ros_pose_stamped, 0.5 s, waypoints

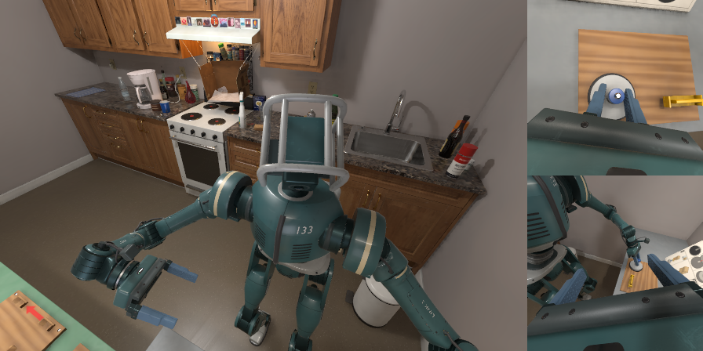R 378 -140 1182, -22 90 -37, 88 34 33, 110. L 477 212 877, 55 -13 -83, -23 -97 0, 32. Base. Camera 516 122 1698, -73 -34 -59, -42 91 1
right_pose: {position: {x: 0.3776, y: -0.1400, z: 1.1820}, orientation: {x: -0.389, y: -0.731, z: -0.421, w: 0.371}}
right_gripper: {position: 0.1100}
left_pose: {position: {x: 0.4766, y: 0.2122, z: 0.8772}, orientation: {x: 0.949, y: -0.110, z: 0.293, w: 0.036}}
left_gripper: {position: 0.0316}
base: {forward: 0.0000, left: 0.0000, turn_left: 0.000}

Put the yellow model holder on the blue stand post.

right_pose: {position: {x: 0.3776, y: -0.1400, z: 1.1817}, orientation: {x: -0.388, y: -0.731, z: -0.420, w: 0.372}}
left_pose: {position: {x: 0.4763, y: 0.2120, z: 0.8771}, orientation: {x: 0.951, y: -0.106, z: 0.289, w: 0.035}}
left_gripper: {position: 0.0419}
base: {forward: 0.0000, left: -0.0001, turn_left: 0.000}
